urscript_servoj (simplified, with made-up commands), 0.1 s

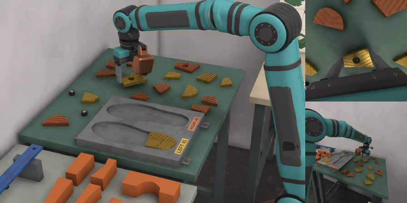R joints 10 11 94 0 74 -163, 755 -120 33, 0 0 -100, -46 -89 0, 82. Camera -86 1304 930, 40 -76 -52, -89 -46 -1
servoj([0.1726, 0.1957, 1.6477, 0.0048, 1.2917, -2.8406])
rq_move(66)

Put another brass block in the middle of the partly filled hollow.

servoj([0.1248, 0.1393, 1.6739, 0.0043, 1.3217, -2.5135])
rq_move(89)
